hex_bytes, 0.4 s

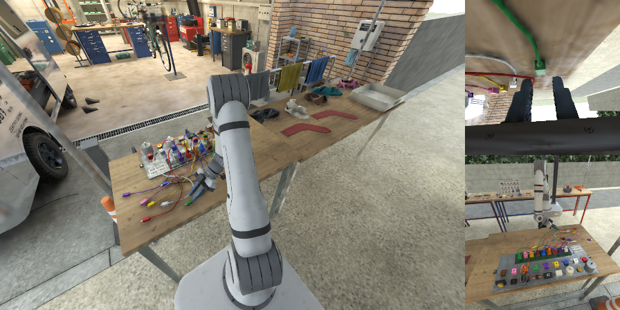R -179 666 419, -62 62 -48, 61 0 -79, 24. Base. Camera 708, 0 70 72, 100 0 0

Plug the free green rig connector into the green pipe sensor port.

8277F3917800800800C91800800800
